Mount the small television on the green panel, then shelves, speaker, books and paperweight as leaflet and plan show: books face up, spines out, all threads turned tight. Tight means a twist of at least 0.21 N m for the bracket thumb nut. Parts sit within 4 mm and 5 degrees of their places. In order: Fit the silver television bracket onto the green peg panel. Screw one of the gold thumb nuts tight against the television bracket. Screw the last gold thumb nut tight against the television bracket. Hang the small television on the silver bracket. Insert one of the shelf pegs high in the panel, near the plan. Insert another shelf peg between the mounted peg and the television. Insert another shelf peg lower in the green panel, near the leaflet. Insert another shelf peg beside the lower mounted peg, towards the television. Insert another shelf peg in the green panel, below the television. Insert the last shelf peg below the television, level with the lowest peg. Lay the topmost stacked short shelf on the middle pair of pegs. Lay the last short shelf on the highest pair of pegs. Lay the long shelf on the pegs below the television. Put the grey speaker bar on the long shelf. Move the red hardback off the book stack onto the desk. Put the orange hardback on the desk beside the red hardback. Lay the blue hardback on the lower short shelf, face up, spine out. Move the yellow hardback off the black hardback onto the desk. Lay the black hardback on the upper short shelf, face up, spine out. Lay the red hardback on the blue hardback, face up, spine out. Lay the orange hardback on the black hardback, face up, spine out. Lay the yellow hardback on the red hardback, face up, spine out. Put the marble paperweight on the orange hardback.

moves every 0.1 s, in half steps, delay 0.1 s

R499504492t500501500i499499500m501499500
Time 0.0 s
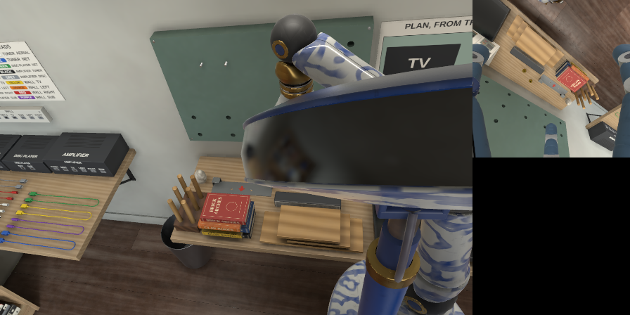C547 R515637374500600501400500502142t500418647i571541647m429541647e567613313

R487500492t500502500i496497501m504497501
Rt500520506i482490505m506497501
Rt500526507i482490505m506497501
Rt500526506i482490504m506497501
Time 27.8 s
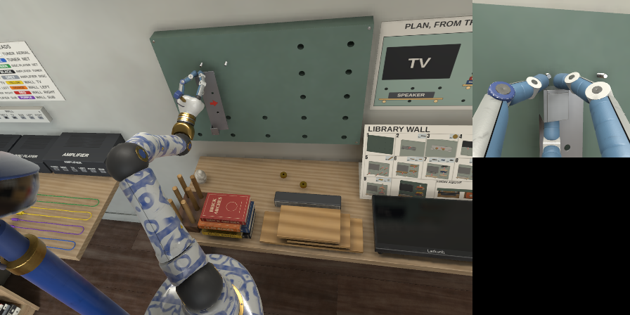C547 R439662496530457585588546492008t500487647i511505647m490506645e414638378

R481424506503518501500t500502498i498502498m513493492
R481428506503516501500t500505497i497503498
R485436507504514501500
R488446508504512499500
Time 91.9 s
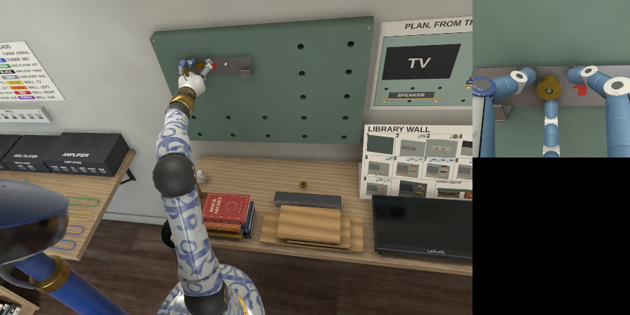C547 R442659504521499598586548482042t500471646i525515646m475514646e445639365

R502500499496500482500
R502500499
hold
R498500501500500500500
R500500500t500504500i496498500m504498500
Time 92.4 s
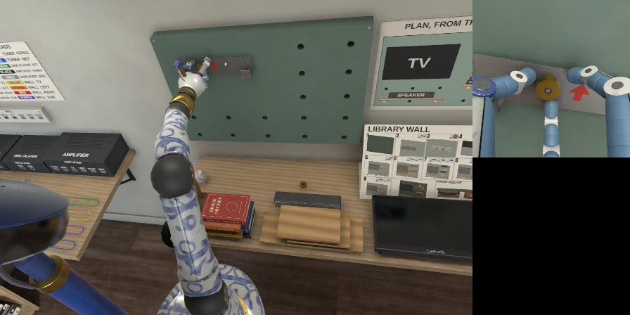C547 R443659504521499598592534480042t500471646i525515646m475514646e444639365

hold
Rt500504500
Rt500504500i496498500m504498500
Rt500504500i496498500m504498500
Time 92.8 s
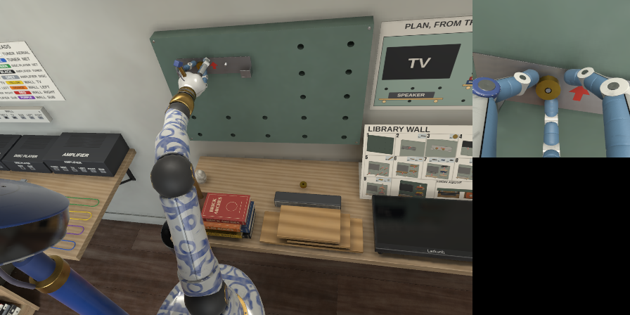C547 R443659504521499598592534480034t500475646i522513646m479512646e444639365

Rt500504500m504498500
Rt500504500i496498500m499500500
Rt500499500i496498500
hold
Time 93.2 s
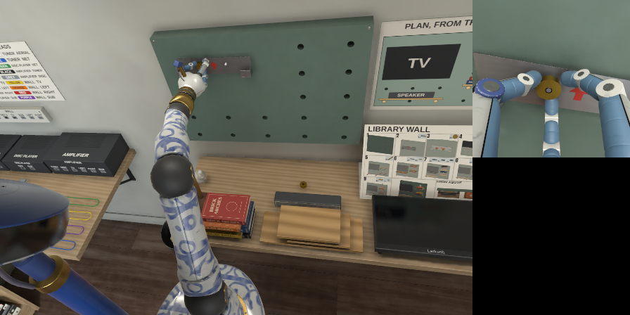C547 R442659504521499598592534480028t500479647i518511646m480512647e444639365

Ri496497500
Ri496497500
hold
Rt500504499i497498498m505498498
Rt500507497i493496495m509495496
Rt500508497i492495495m510495496
Rt500508497i490494495m510494496
R499500498503500516500t500509497i488493494m512493495
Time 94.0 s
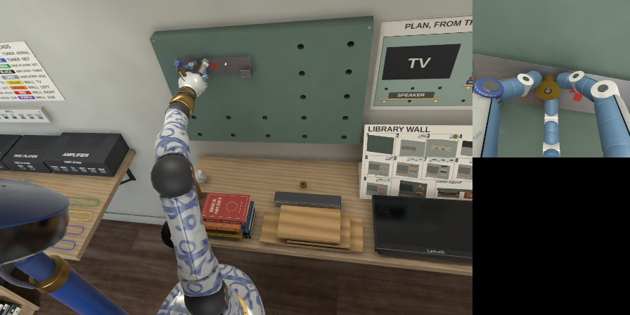C547 R443659505521499598592534480023t500479646i514508646m481511646e444639365

R497498499509500539500t500509496i487493493m512493494
R497498499514500567500t500509496m512492494
R497498499519498590500t500510495i484493491m514490493
R497498499524498604500t500511495i482491490m516488492
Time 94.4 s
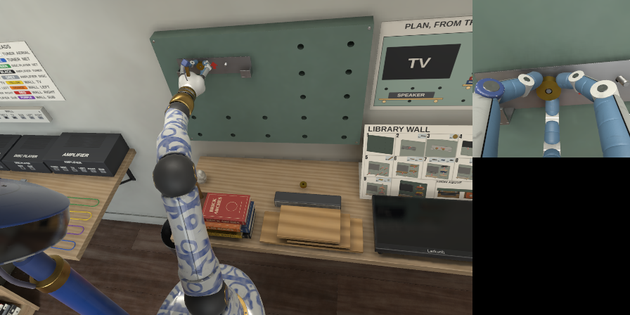C547 R443659505522500598573567484023t500480646i514507646m481513646e445639365

R497498499525500608500t500512495i481491489m517487491
R497496499523500608500
R496496499523498608500m517487490
R496494499525498608500
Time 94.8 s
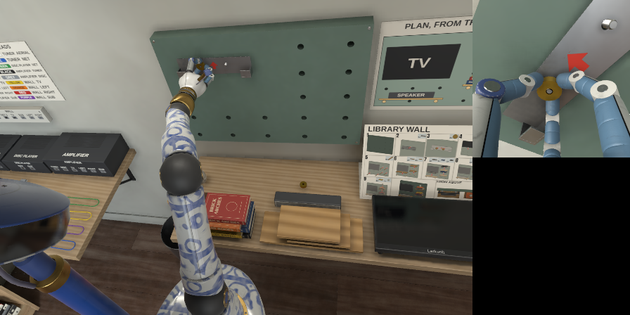C547 R443660505522500598502600500022t500481645i514508646m482513646e448640366

R496494499525500608500i482491489m516486490e525504506
R497492499525500608500
R497492499525498608500i480492489
R497492499525498608500
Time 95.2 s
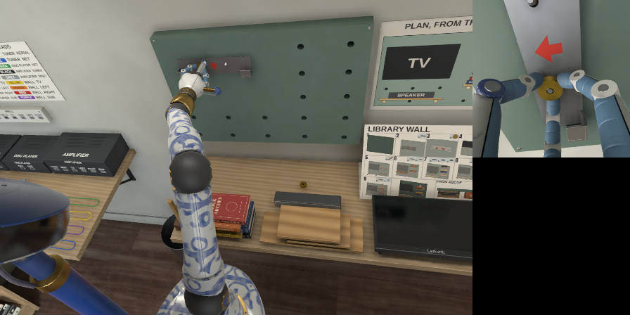C547 R443660505521500598429569516022t500481645i515508646m483513645e453641367

R499490498525500608500
R499490498525500608500i479493489m514485492
R501492497525500608500
R501492497524500606500
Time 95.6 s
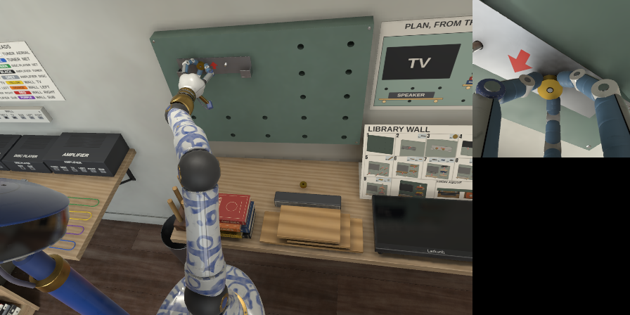C547 R442660505521500598403492521022t500481646i516507646m484513645e458642369

R503492497524498606500e533514510
R506494498525498608500t501513494i478495489m512486492e538516513
R506494498525500608500t501513494i477495488
R506496498523500608500
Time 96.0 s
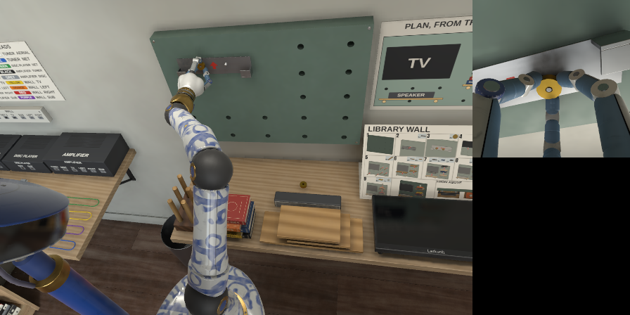C547 R442660505521500598439421513022t500479646i515507646m483511646e464645371

R506498498523500606500
R508498497524500606500e544532519
R508500497524500606500t501514494m515488491e547538522
R508502497523498608500
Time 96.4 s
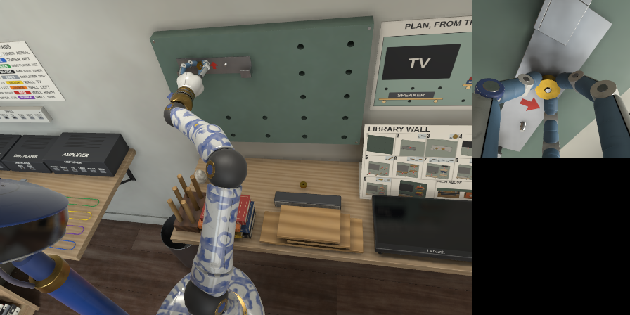C547 R442659505521499598515401496022t500479646i514507646m482510646e472650375

R506502498523498608500
R504504499523500608500
R504504499525500606500
R501504497523498594500
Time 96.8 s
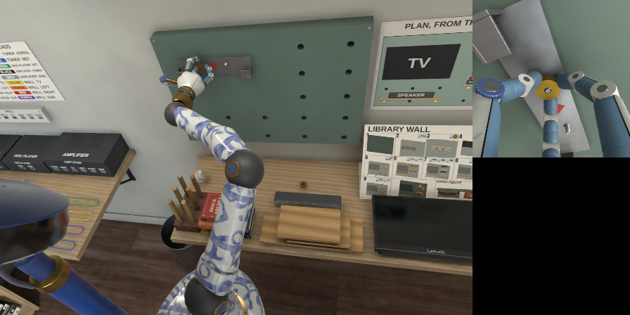C547 R443659505522500598582446482022t500479646i513507646m481510646e481659380

R501506497516498575500t501514493i481494489m517489490e531556530
R499506498509498547500t501513494i482494490
R499506498504500520500t501513494
hold
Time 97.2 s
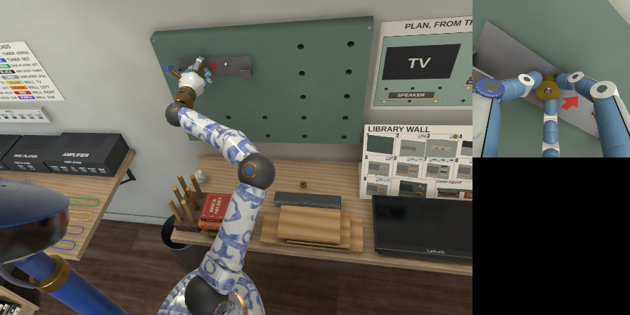C547 R443659505521500598597491479022t500480646i512508646m480510646e487669386

R497504499
R502498499500500500500
Rt501513494m518490490
R499500498
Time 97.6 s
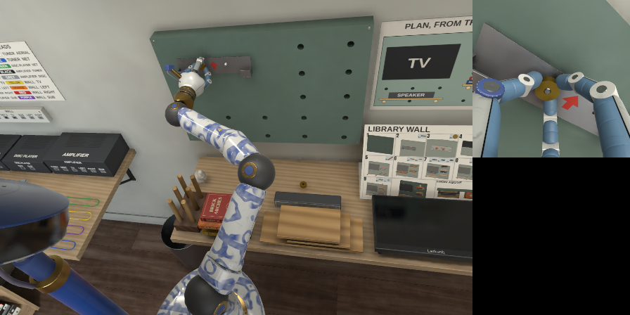C547 R443659505522499598597493478022t500480646i511508645m479510646e487669386

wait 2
Rt501507497i492497496m510495496
Rt500499500i500499500m501500500
Ri501500500m499500500
Rt500499500i501501500m499501500
Rt500499500i501502500m499501500
Rt500498500i502502500m498501500
Rt500493500i510506500m495504500
Ri510505500m496504500
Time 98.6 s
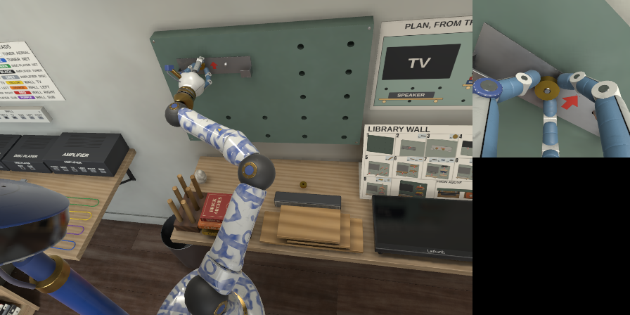C547 R443659505522499598597492478028t500476646i514509646m477511647e487669386

Rt500496500i509504500m499503500
R500500500m501501500
R500502500497500486500
R497504499492500465500
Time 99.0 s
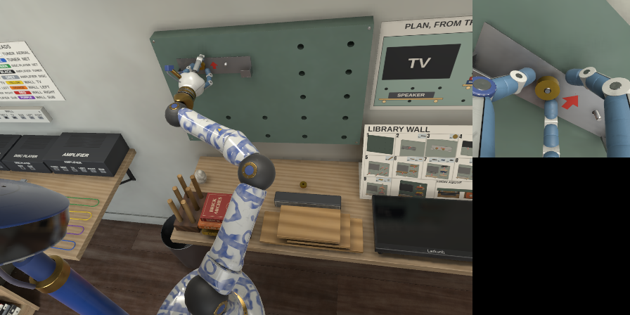C547 R443659505522499598597492478042t500471646i524514646m474515647e487669386

R496504499486500437500
R498504501480500414500
R500502500477500398500
R499500498477502394500
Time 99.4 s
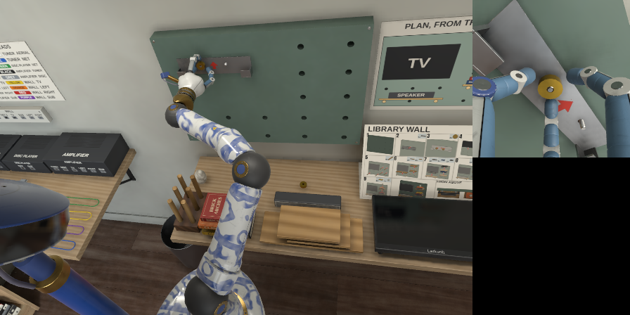C547 R443660505521499598584449481042t500471646i525514646m475515647e483662382

R499500498477502394500e461456473
R500500500476502394500
R502500499476502394500
R499500498475502392500
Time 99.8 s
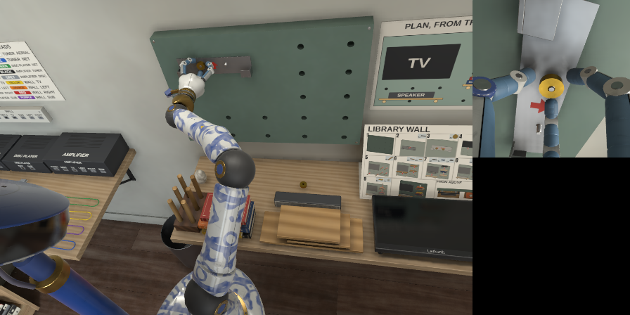C547 R443660505521499598520402494042t500471646i525514646m475515647e475652376

R500500500475502392500
R500500500475502394500
R502500499475502394500e470482487
R502500499475500392500
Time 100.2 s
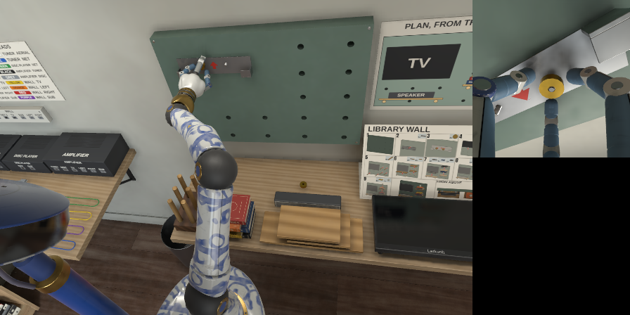C547 R442660505521499598443418511042t500471646i525514646m475515647e465646372

R500500500475500392500
R497500499477502394500
R499500498477502394500
R502500499477500394500
